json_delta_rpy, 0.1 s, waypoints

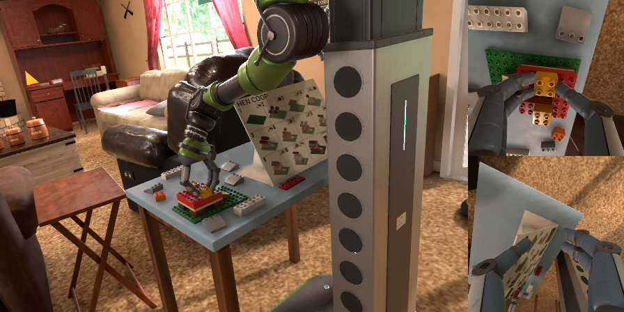R 300 -420 342, 0 0 -100, -86 -50 0, 42, tips 0 -30 145, 12 30 146, -12 29 147. L 241 278 74, 0 -6 -100, 3 100 -6, 25, tips 0 20 144, 12 -22 146, -12 -22 146. Base. Camera -513 735 462, 75 -58 -33, -64 -76 -13

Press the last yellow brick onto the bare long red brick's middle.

{"right": {"position": {"x": 0.8, "y": 0.8, "z": -0.7}, "rotation": {"roll": 0.0, "pitch": 0.3, "yaw": 0.8}, "grip": 0.33, "thumb": {"thumb_x": 0.0, "thumb_y": 1.2, "thumb_z": -0.7}, "index": {"index_x": 0.0, "index_y": -0.6, "index_z": 0.8}, "middle": {"middle_x": 0.0, "middle_y": -0.1, "middle_z": 0.1}}, "left": {"position": {"x": -3.0, "y": -0.7, "z": -9.9}, "rotation": {"roll": -0.1, "pitch": 0.1, "yaw": 0.0}, "grip": 0.09, "thumb": {"thumb_x": 0.0, "thumb_y": -30.1, "thumb_z": -15.1}, "index": {"index_x": 0.0, "index_y": 25.0, "index_z": -9.0}, "middle": {"middle_x": 0.0, "middle_y": 25.0, "middle_z": -10.0}}, "base": {"forward": 0.0, "left": -0.1, "turn_left": 0.0}}
